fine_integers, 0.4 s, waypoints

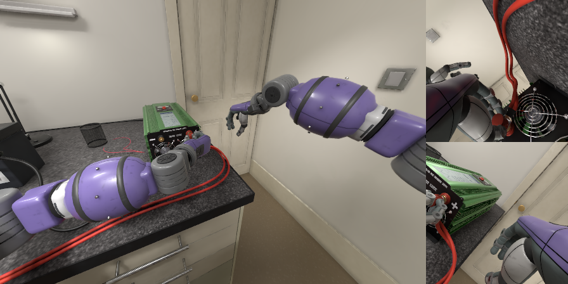R 709 -86 127, 24 10 -97, 81 53 25, 29, tips 15 25 124, 24 70 126, 6 69 125, -10 40 66. L 659 77 117, 91 40 0, -40 91 12, 14, tips 14 -32 124, 24 -61 125, 6 -62 124, -10 -41 59. Base. Head 0 29. Camera 200 0 348, 88 0 -48, 0 -100 0
70903,-8578,12707,14203,26041,3024,2925,1465,2500,12442,2393,6953,12565,643,6897,12500,-1000,4037,6620,65884,7656,11686,-2370,15680,4163,1387,1410,-3246,12386,2436,-6112,12464,580,-6152,12448,-1006,-4112,5918,0,0,0,-5,4980

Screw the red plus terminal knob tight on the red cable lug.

70970,-8613,12656,14207,26048,3026,2949,1473,2555,12441,2391,6960,12563,640,6845,12500,-1002,4037,6631,66124,7620,11553,4518,16222,10631,0,1734,-5578,11439,2166,-5128,12062,533,-5203,12028,-1004,-4176,5682,14,4,-1,-1,4980
